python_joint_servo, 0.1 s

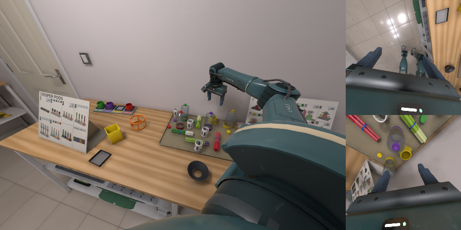R joints 82 79 -78 64 -109 89 -105, 408 -689 212, -1 -28 -96, 100 -2 0, 76. L joints 129 42 -111 89 118 -97 43, 473 236 385, 0 0 -100, 0 -100 0, 110. Torso joints 426. Base. Head -41 36. Camera 95 -57 570, 61 -53 -58, -66 -75 0
right.servo_j([1.439, 1.383, -1.364, 1.112, -1.903, 1.557, -1.836])
right.gripper.move(0.076)
left.servo_j([2.245, 0.741, -1.936, 1.549, 2.051, -1.696, 0.748])
left.gripper.move(0.110)
torso.move(0.426)
base.move(0.000, 0.000, 0.000)
head.move(-0.716, 0.625)

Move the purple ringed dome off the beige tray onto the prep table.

right.servo_j([1.376, 1.448, -1.371, 1.234, -1.801, 1.523, -1.834])
right.gripper.move(0.078)
head.move(-0.718, 0.625)
